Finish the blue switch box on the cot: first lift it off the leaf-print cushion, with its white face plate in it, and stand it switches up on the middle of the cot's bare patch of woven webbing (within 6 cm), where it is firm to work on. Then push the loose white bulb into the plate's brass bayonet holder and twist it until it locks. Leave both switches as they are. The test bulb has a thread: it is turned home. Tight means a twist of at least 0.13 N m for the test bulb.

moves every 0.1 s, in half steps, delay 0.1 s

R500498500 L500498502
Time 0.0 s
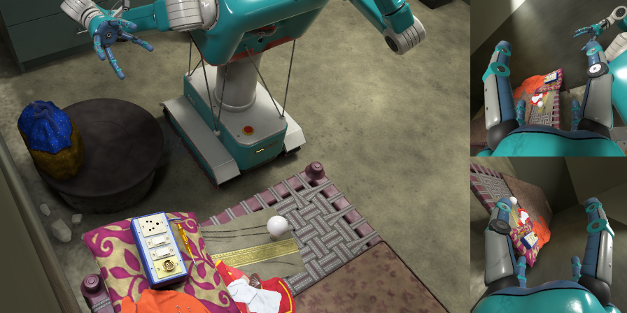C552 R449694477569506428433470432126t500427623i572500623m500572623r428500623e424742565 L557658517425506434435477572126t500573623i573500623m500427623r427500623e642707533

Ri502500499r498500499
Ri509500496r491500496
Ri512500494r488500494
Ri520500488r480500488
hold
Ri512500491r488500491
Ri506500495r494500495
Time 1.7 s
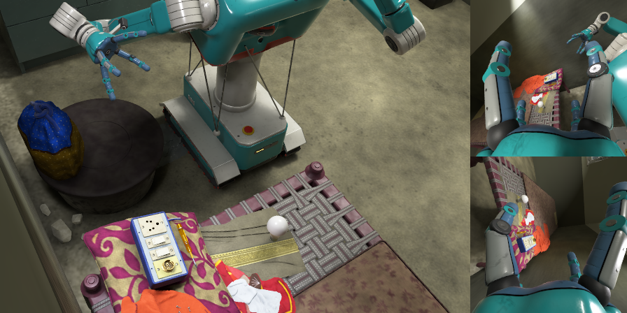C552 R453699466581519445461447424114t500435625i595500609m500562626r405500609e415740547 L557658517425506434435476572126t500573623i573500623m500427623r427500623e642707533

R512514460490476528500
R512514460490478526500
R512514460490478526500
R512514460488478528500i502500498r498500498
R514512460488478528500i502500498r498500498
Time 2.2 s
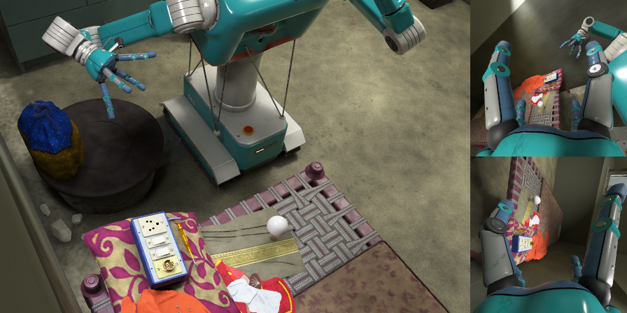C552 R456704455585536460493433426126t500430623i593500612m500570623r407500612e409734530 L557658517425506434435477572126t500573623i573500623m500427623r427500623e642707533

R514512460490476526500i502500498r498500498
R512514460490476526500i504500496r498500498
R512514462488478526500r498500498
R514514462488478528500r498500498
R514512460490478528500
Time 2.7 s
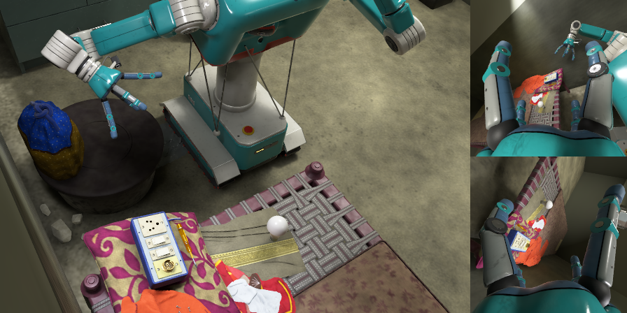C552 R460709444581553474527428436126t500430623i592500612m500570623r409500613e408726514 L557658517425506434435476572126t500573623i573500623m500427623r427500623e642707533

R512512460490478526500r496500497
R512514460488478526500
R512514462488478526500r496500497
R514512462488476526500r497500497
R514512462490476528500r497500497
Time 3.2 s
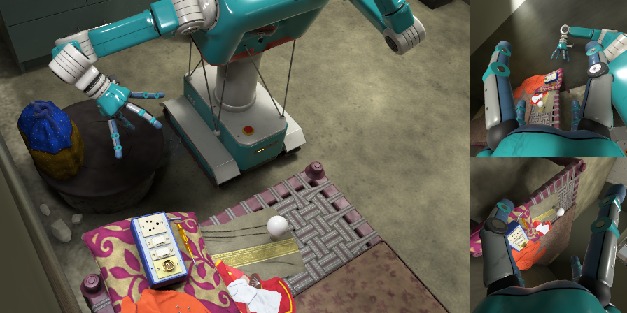C552 R463714433570570484557433453126t500430623i592500612m500570623r407500611e409715501 L557658517425506434435476572126t500573623i573500623m500427623r427500623e642707533

R514512460490478528500r497500497
R514514460488478526500r498500498
R512514462488478526500
R514512462488478526500i502500498
R514512462488476528500r498500498
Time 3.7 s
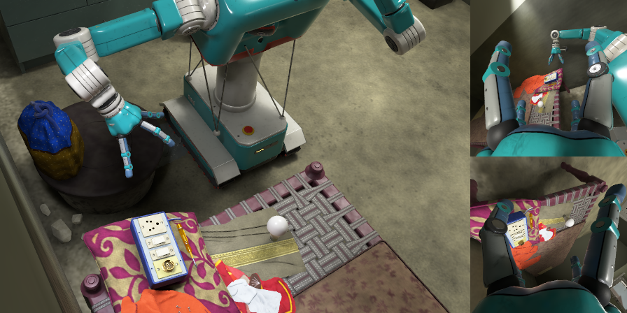C552 R467719422553584490581447475126t500430623i592500612m500570623r408500612e413704489 L557658517425506434435476572126t500573623i573500623m500427623r427500623e642707533

R514512462488476528500i504500496r496500496
R514514462488478526500
R514514462488478526500e528440474
R512512462488478526500
R514512462488476526500
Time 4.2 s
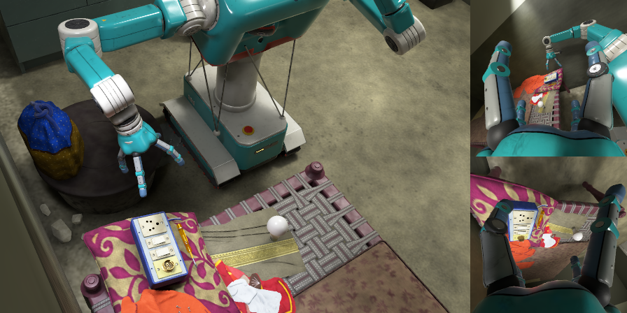C552 R470724411532594489595468499126t500430623i592500612m500570623r408500612e420689480 L557658517425506434435476572126t500573623i573500623m500427623r427500623e642707533

R514512460488476526500
R514512462488478526500
R514512462488478526500
R516514462488476528500
R516514462488476528500i502500498e562466476
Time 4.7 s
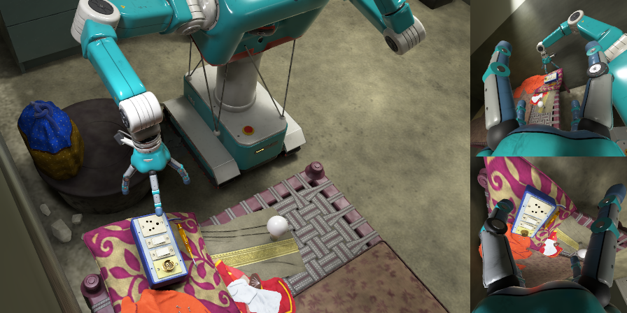C552 R474729401510598484597494523126t500430623i592500612m500570623r408500612e435669473 L557658517425506434435476572126t500573623i573500623m500427623r427500623e642707533

R514516462488476526500e558480476
R512522464488478526500i504500496
R506542464490484520500
R498572464494490510500
R496564476
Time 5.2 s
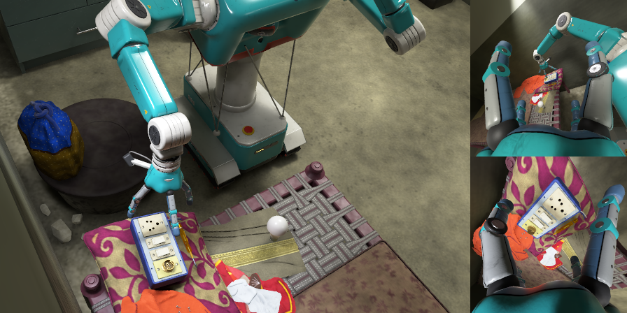C552 R477737390491596474589520542126t500430623i592500612m500570623r408500612e452664466 L557658517425506434435476572126t500573623i573500623m500427623r427500623e642706533

R498528492
L498496502
hold
hold
R498496500
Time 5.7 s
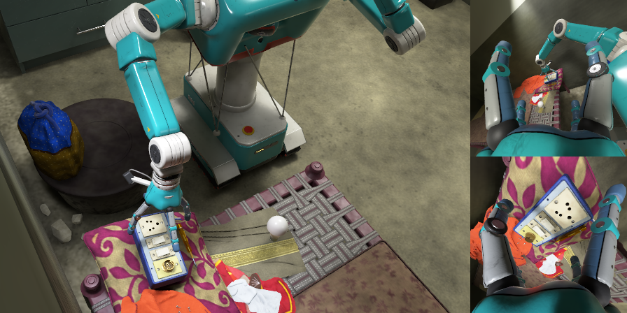C552 R476746387490596473588521543126t500430623i592500612m500570623r408500612e456667463 L557658517425506434435477572126t500573623i573500623m500427623r427500623e642706533

R496506500t500506500m500495500
R492544494500502498500t500513500m500488500
R488576488t500512500m500488500
R490572486500502498500t500509500m500489500
R496550488t500506500m500489500
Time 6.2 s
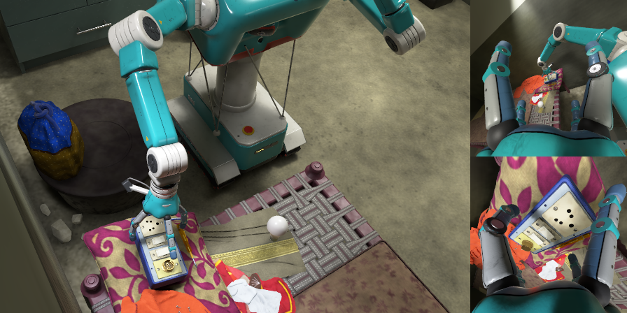C552 R475755385491596473589520542107t500440623i592500612m500560623r408500612e458671461 L557658517425506434435476572126t500573623i573500623m500427623r427500623e642707533

R496524494t500505500m500488500
Rt500505500m500488500
Rt500506500m500489500
R500498500t500507500m500501500
Rt500497501m500499500
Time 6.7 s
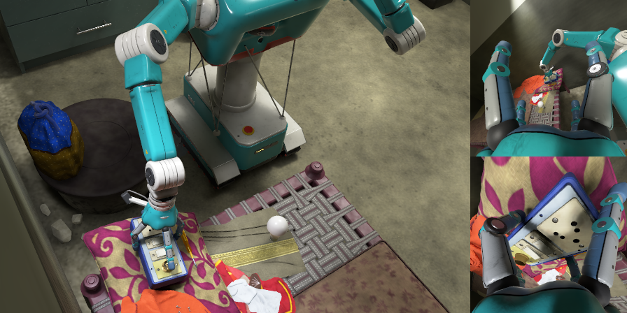C552 R474762383491596473589519542086t500448623i594500611m500547623r408500612e461675459 L557658517425506434435476572126t500573623i573500623m500427623r427500623e642706533

Rt500512500i501500499m500475496r497500498
Rt500527495i498500501m500455484r500500499
Rt500539489i496500504m500448475r503500502
Ri494500505r505500504
Rt500540488i494500505m500447473r505500504
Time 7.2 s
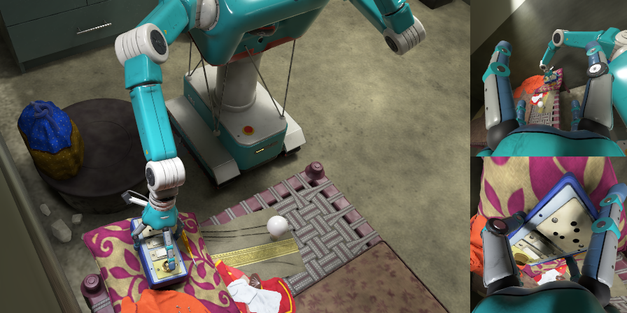C552 R474762384491596473589519542082t500450623i593500612m500545623r408500612e461675458 L557658517425506434435476572126t500573623i573500623m500427623r427500623e642707533

Ri494500505r506500504
R500492500r506500504
R500470500i493500505r506500504
R498444500r506500503
R498418502
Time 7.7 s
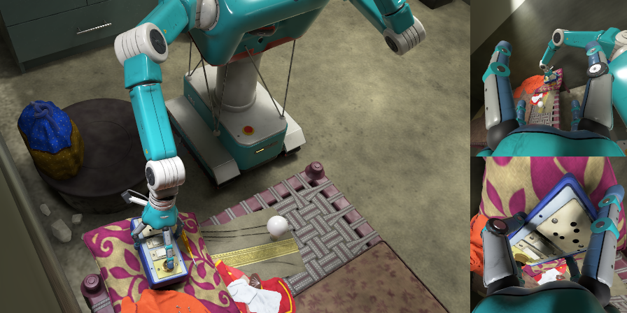C552 R474760383491596473589519542081t500451623i591500613m500545623r415500617e460674459 L557658517425506434435476572126t500573623i573500623m500427623r427500623e642707533

R500414504
R500444502r506500503
hold
hold
R500494502
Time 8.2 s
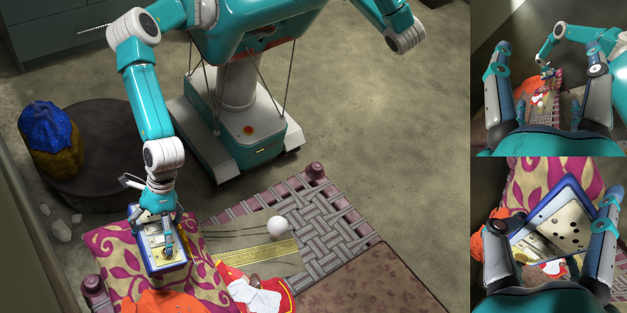C552 R474746383491596473589520542081t500451623i591500613m500545623r417500618e456669462 L557658517425506434435476572126t500573623i573500623m500427623r427500623e642707533

hold
hold
hold
hold
R500494502
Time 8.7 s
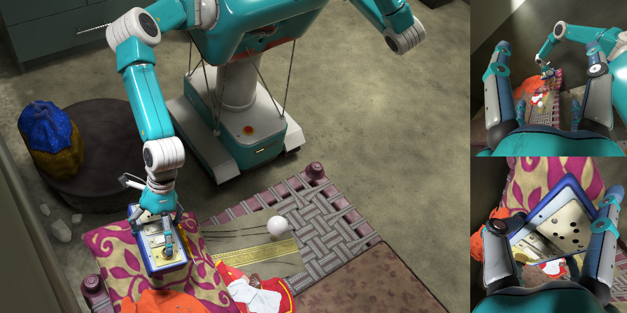C552 R474745383491596473589520542081t500451623i591500613m500545623r417500618e456669462 L557658517425506434435476572126t500573623i573500623m500427623r427500623e642706533

hold
hold
hold
R498494500
R498492502
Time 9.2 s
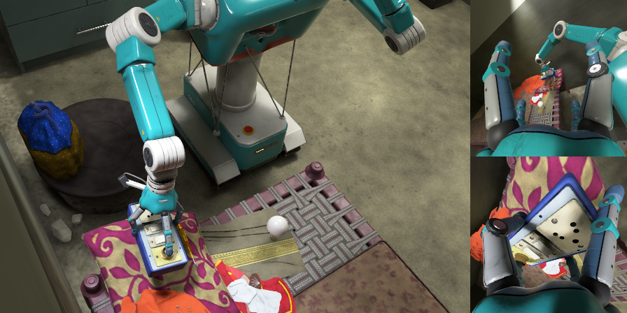C552 R474745384491596473589520542081t500451623i591500613m500545623r417500618e456669462 L557658517425506434435476572126t500573623i573500623m500427623r427500623e642706533

R496488504498502500500
R492484504498504500500
R488482506500504500500
R484480508500506500500e492490506
R482476508498506498500e486488510
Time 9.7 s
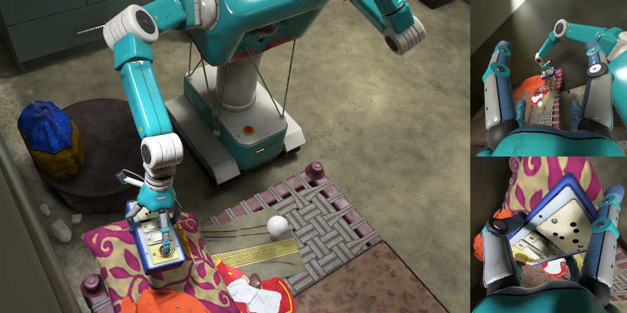C552 R473743384491596473590520540081t500451623i591500613m500545623r417500618e454668463 L557658517425506434435476572126t500573623i573500623m500427623r427500623e642707533

R480474510498508498500e484488512
R478474512500508500500
R478472514500508500500
R476474518498510500500
R476478518498512500500
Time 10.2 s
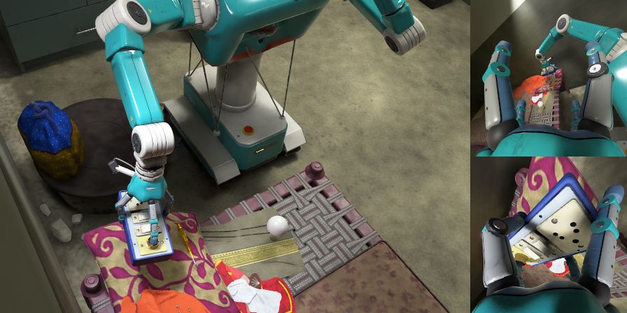C552 R467737387490596473592519533081t500451623i591500613m500545623r417500618e449665467 L557658517425506434435476572126t500573623i573500623m500427623r427500623e642706533

R478478518500512498500e476494516
R478480520500510498500e474496516
R480482522498510500500e470500518
R480488522498510500500e468506518
R484490522498510498500e468510516
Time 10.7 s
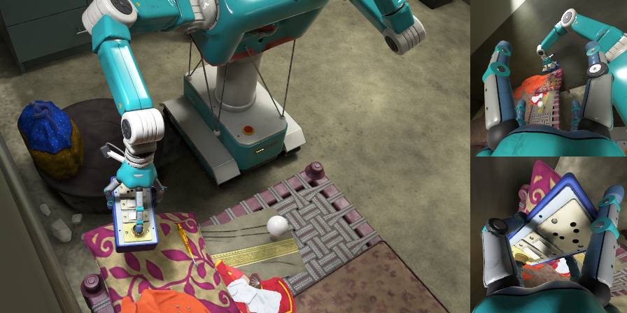C552 R461733392487596474595519523081t500451623i591500613m500545623r417500618e441664471 L557658517425506434435476572126t500573623i573500623m500427623r427500623e642707533

R488492522498510500500e470514514
R492496520500508500500
R494498518500508500500
R496498514498506500500e480518506
R500498514498504500500e486510506
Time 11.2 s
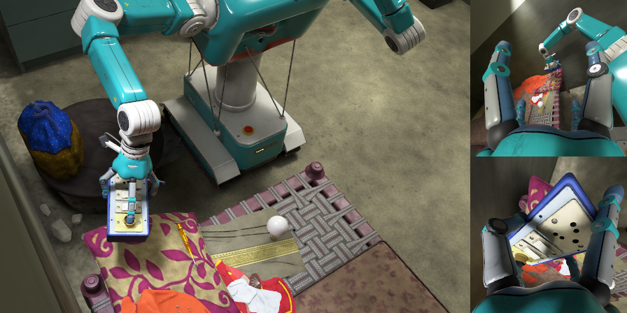C552 R458732397486595474597519515081t500451623i591500613m500545623r417500618e433669475 L557658517425506434435476572126t500573623i573500623m500427623r427500623e642707533

R502500516500504498500e494494508
R502500518500506498500e498488508
R504500516498506500500e494498506
R506502514498504500500e490508504
R508502512e496500504
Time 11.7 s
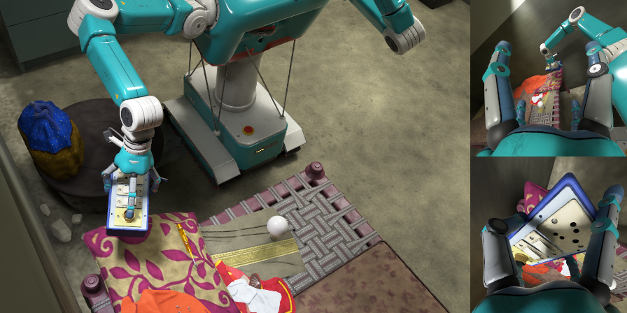C552 R459733401485595474598518510081t500451623i591500613m500545623r417500618e431669477 L557658517425506434435476572126t500573623i573500623m500427623r427500623e642707533

R506498510498502500500e510480504
R504498508e522462506
R508498508500502498500e532452504
R518502512500502498500e526466500
R530506518498502500500e492514496
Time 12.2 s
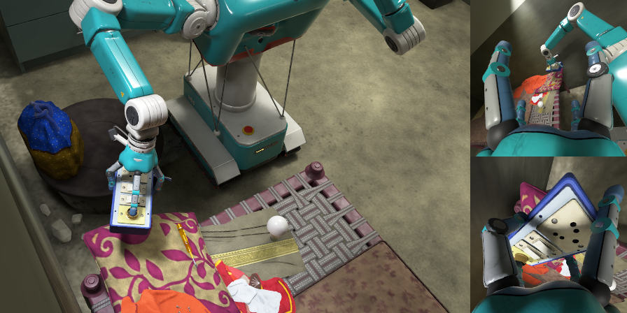C552 R460735403485595474598518507081t500451623i591500613m500545623r417500618e434662478 L557658517425506434435476572126t500573623i573500623m500427623r427500623e642706533

R536508520e468556490
R538504516498500498500e468568486
R540500512498500498500
R540498512498498498500
R540498512e498542482
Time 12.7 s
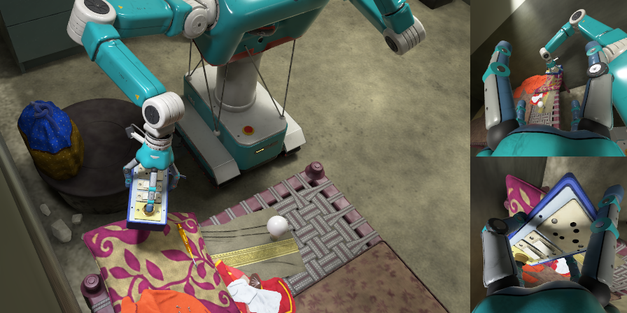C552 R470737407486595472598517507081t500451623i591500613m500545623r417500618e430674475 L557658517425506434435476572126t500573623i573500623m500427623r427500623e642707533

R542492510498498500500e504536480
R544492508498496500500e510530478
R542492510498496500500
R540488510498496498500
R538486510498496498500e514518482
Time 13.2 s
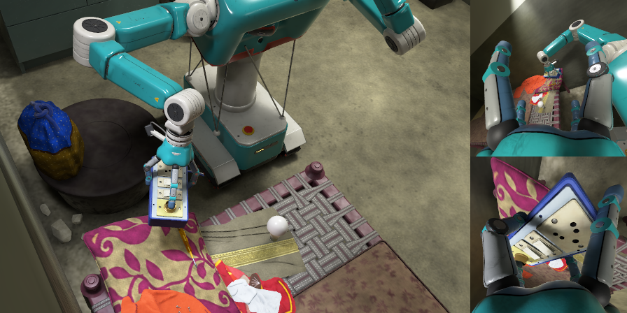C552 R481736410487595471598517509081t500451623i591500613m500545623r417500618e431684469 L557658517425506434435476572126t500573623i573500623m500427623r427500623e642706533

R538486508e516512482
R536486508498496500500e518508482
R530486508e516510484
R526486508500496498500e516506486
R522488506
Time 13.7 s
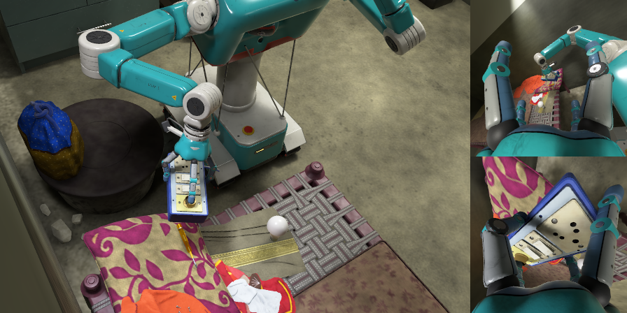C552 R491734412488594469598516512081t500451623i591500613m500545623r417500618e435687465 L557658517425506434435476572126t500573623i573500623m500427623r427500623e642706533

R520488504498498500500
R514488504498498500500
R510492504
hold
R500494502
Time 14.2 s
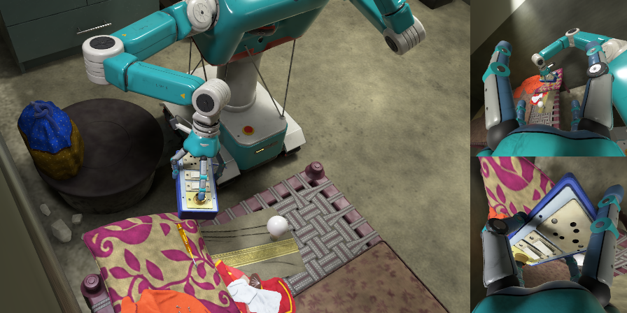C552 R496732413489594469598516514081t500451623i591500613m500545623r417500618e438689462 L557658517425506434435476572126t500573623i573500623m500427623r427500623e642707533

hold
hold
hold
R540500506496516496500
R580504512492530494500e560544454
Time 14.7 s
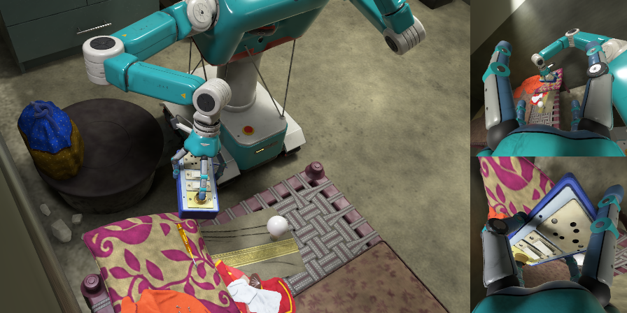C552 R496732413489594469598516514081t500451623i591500613m500545623r417500618e438689462 L557658517425506434435476572126t500573623i573500623m500427623r427500623e642707533

R596506515490534492500e578544450
R594502515488536492500e584522456
R598504515490534492500e588500462
R604508515492528494500e596490465
R604512517494522494500e594484473
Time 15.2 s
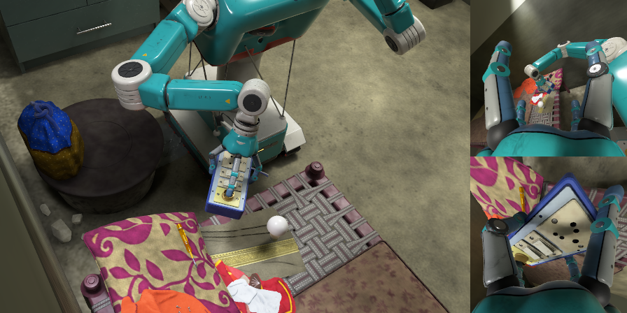C552 R520734416485593465598509482081t500451623i591500613m500545623r417500618e459696450 L557658517425506434435477572126t500573623i573500623m500427623r427500623e642706533

R604514517494516496500e598482479
R606514517494514496500e604492485
R608518515496514496500e606496493
R608516515496514496500e608500501
R606514517494514496500e608510509
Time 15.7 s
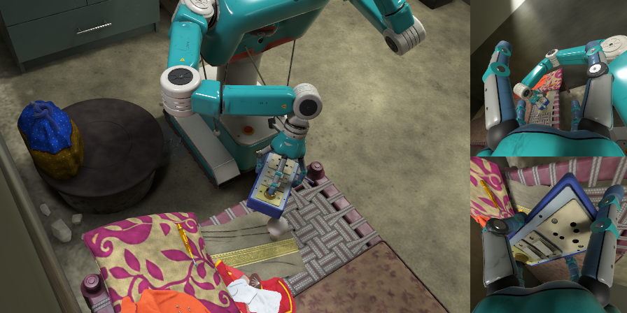C552 R550740421482592464594504465081t500451623i591500613m500545623r417500618e487694446 L557658517425506434435476572126t500573623i573500623m500427623r427500623e642706533

R606518517494514496500e608516519
R606522517496514496500e608518527
R592538515500512494500e594526531
R576564512504510492500e574538532
R544582506510506490500
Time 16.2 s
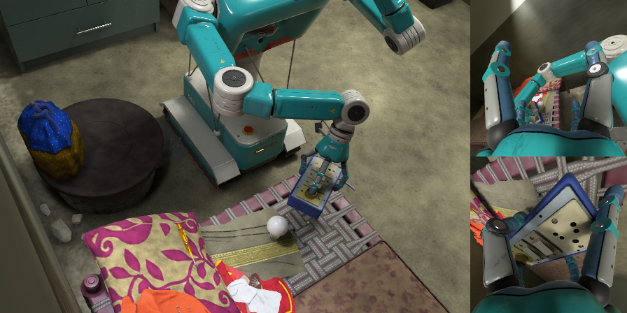C552 R578747425481592465588500453081t500451623i591500613m500545623r417500618e516698452 L557658517425506434435476572126t500573623i573500623m500427623r427500623e642707533

R518598504514500490500
R502598500514498490500
R498582500510500492500
R496558500506500496500
R498534502
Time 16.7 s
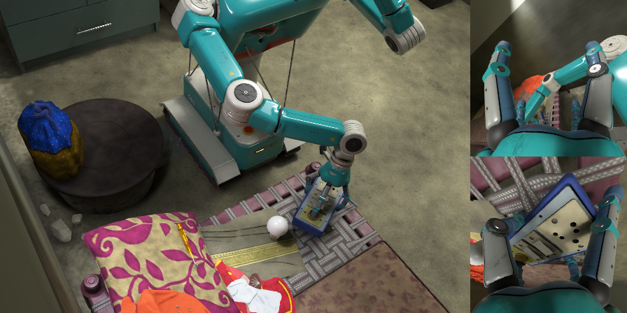C552 R584772426487596476587499450081t500451623i591500613m500545623r417500618e521712456 L557658517425506434435476572126t500573623i573500623m500427623r427500623e642706533

R500512500
hold
hold
hold
Rt500531493i497500502m500457483r504500502
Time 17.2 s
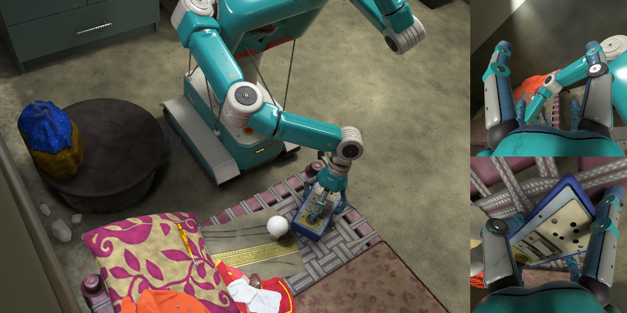C552 R585776426488596476587498450081t500451623i591500613m500545623r416500617e522714457 L557658517425506434435477572126t500573623i573500623m500427623r427500623e642707533

Rt500511499i498500501m500484498r501500501
R498508502t500499500i500500501m500501500r501500500
Rt500498500i499500501m500502500r501500500
Rt500497500m500503500r501500500
Rt500497500i499500501m500503500r502500501
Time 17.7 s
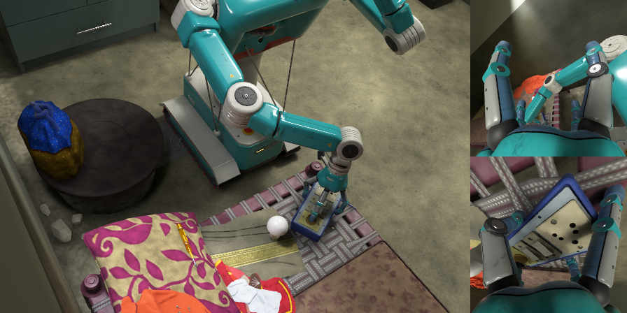C552 R585776426488596476587498450086t500448623i591500613m500547623r414500615e522714457 L557658517425506434435476572126t500573623i573500623m500427623r427500623e642707533

Rt500489500i502500498m500514500r500500501
Rt500492500i504500496m500513500r495500497
Rt500495500m500510500r495500496
Ri505500496r494500495
R498498500i506500494r493500495
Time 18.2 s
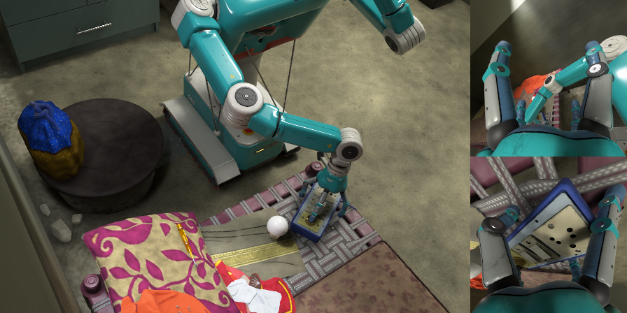C552 R585777426488596476587499450108t500439623i592500612m500560623r410500613e522715457 L557658517425506434435476572126t500573623i573500623m500427623r427500623e642707533

Ri505500496
R500490502i505500496r495500496
R502452508500502498500i503500497r495500496
R504412512502506498500i500500499r499500500
R496394506506514496500r502500502
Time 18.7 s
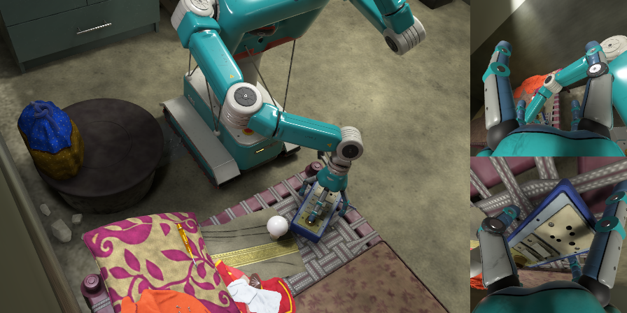C552 R585774427488597477586498450108t500439623i597500608m500561623r402500606e521713456 L557658517425506434435476572126t500573623i573500623m500427623r427500623e642707533

R484398492508522494500i501500499
R466410474510526492500i502500498
R452428462512530490500i502500498
R436462448512532490500i503500497
R426496438512530492500i502500498
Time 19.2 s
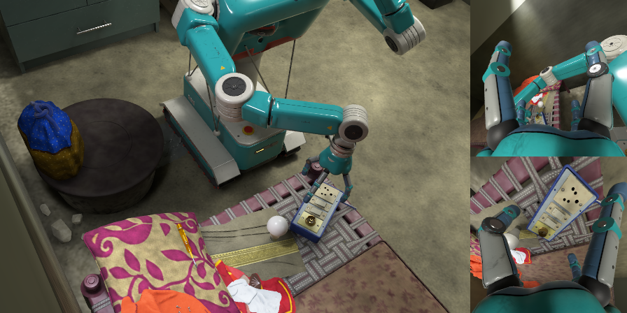C552 R578749423491599487574498433108t500439623i594500611m500561623r403500608e514702451 L557658517425506434435476572126t500573623i573500623m500427623r427500623e642707533

R420514434512528492500
R420518434512528490500e448506488
R420520434510528490500i502500498e456504490
R426518440510526492500e468504494
R454510464506516496500
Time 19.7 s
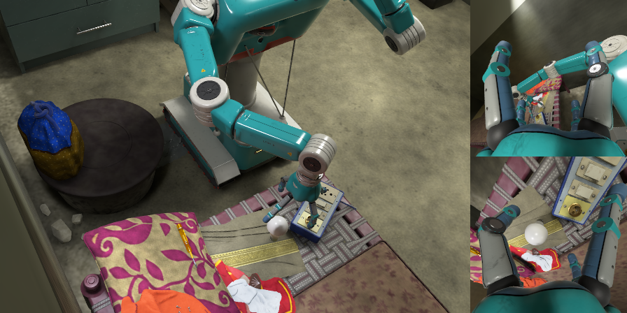C552 R558752405498600500553501415108t500439623i593500611m500561623r404500608e500703447 L557658517425506434435476572126t500573623i573500623m500427623r427500623e642706533

Ri502500498
R500496500
Ri502500498
Ri506500495
Rt500498501i503500498m500502500r503500503
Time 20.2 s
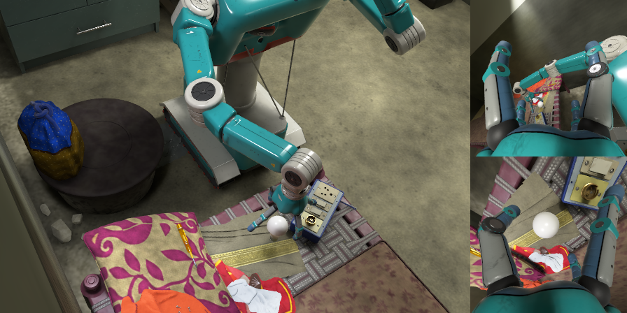C552 R552753400499600503547503412108t500439623i591500613m500561623r404500608e498704447 L557658517425506434435476572126t500573623i573500623m500427623r427500623e642706533

Rt500494501i495500504m500506500r511500508
Rt500491500i484500510m500509500r519500512
Rt500491500i480500512m500510500r520500512
Rt500494499i484500508r515500508
hold
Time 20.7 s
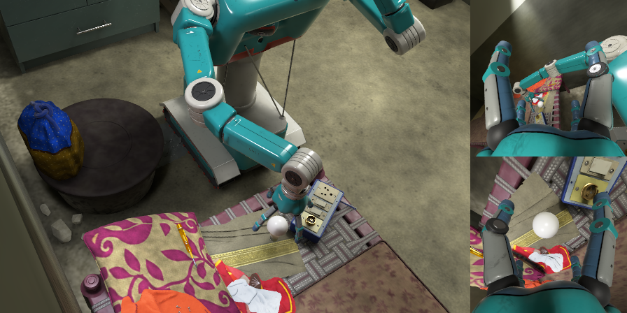C552 R552753400499600502547502412126t500429624i579500621m500571623r421500620e498704447 L557658517425506434435476572126t500573623i573500623m500427623r427500623e642707533

hold
hold
R494516502t500505500i495500500m500495499r505500500
R492536504t500512500i487500500m500488500r512500500
R492542502t500512500r512500500
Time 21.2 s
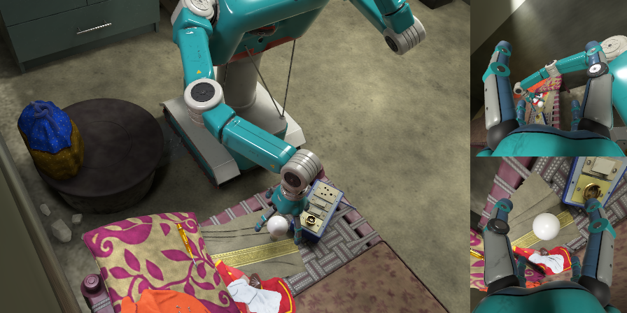C552 R551756400499600502547502412126t500430623i570500623m500570624r430500624e498704447 L557658517425506434435476572126t500573623i573500623m500427623r427500623e642706533

R496536502t500510500i488500500m500489500r511500500
R498528502t500506500i488500500m500489500r511500500
R500520502t500505500i488500500m500489500r511500500
R500508502t500505500i488500500m500489500r511500500
Rt500505500i488500500m500489500r511500500
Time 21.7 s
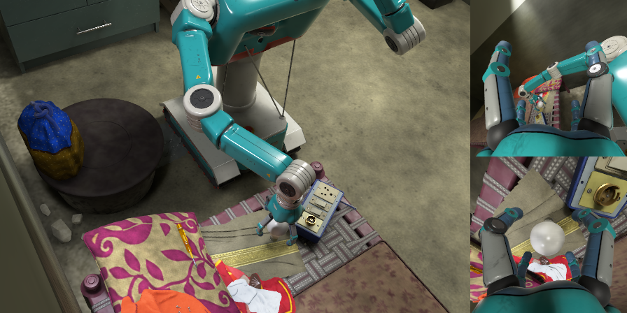C552 R551765400499600503547503412095t500444623i551500623m500552624r448500624e497710447 L557658517425506434435476572126t500573623i573500623m500427623r427500623e642707533

Rt500507500i488500500m500489500r511500500
Rt500508500i488500500m500489500r512500500
Rt500509500i488500500m500488500r512500500
Rt500509500i488500500m500488500r512500500
Rt500510500i488500500m500487500r513500500
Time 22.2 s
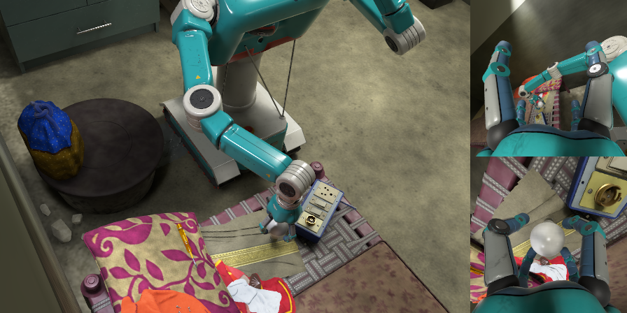C552 R551765400499600502547502412069t500455623i534500623m500537624r464500624e497710448 L557658517425506434435476572126t500573623i573500623m500427623r427500623e642706533

Rt500512500i499500500m500489500r505500500
Rt500512500m500499499r500500499
Rt500512500i500500499
Rt500506498i485500496m500485495r515500496
Rt500518492i466500485m500464483r535500485
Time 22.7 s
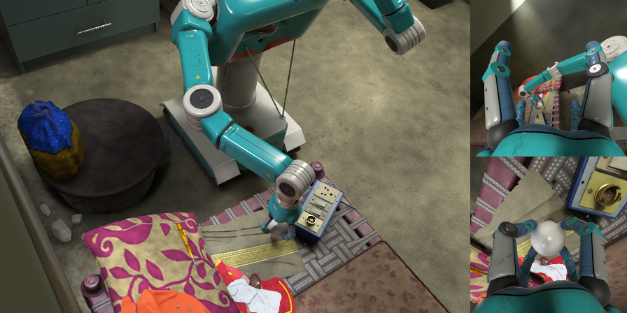C552 R551765400499600502547502412053t500468624i533500624m500534624r466500624e497710448 L557658517425506434435476572126t500573623i573500623m500427623r427500623e642707533

Rt500529484i454500470m500450467r547500470
R500492500t500533481i452501465m500449462r549501465
R500468500t500532482
R500438502i453501466r548501466
R500416502i453501466m500451465r548501466
